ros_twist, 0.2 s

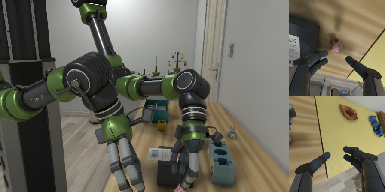R 630 -52 162, 64 -15 -75, 43 -75 51, 32, tips 0 -25 146, 12 24 146, -12 24 147. L 628 116 97, -11 -14 -98, 77 -63 0, 43, tips 0 31 146, 12 -30 146, -12 -30 146. Base. Camera 871 -294 423, -66 71 -24, 73 68 1

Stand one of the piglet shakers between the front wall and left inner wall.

right_twist: {linear: {x: 0.000, y: 0.000, z: 0.000}, angular: {x: 0.00, y: 0.00, z: 0.00}}
right_gripper: {position: 0.031}
right_thumb: {thumb_x: 0.000, thumb_y: 0.000, thumb_z: 0.000}
right_index: {index_x: 0.000, index_y: 0.000, index_z: 0.000}
right_middle: {middle_x: 0.000, middle_y: 0.000, middle_z: 0.000}
left_twist: {linear: {x: -0.002, y: 0.002, z: -0.036}, angular: {x: 0.00, y: 0.00, z: 0.00}}
left_gripper: {position: 0.044}
left_thumb: {thumb_x: 0.000, thumb_y: 0.000, thumb_z: 0.000}
left_index: {index_x: 0.000, index_y: 0.000, index_z: 0.000}
left_middle: {middle_x: 0.000, middle_y: 0.000, middle_z: 0.000}
cmd_vel: {linear: {x: 0.000, y: 0.000}, angular: {z: 0.00}}
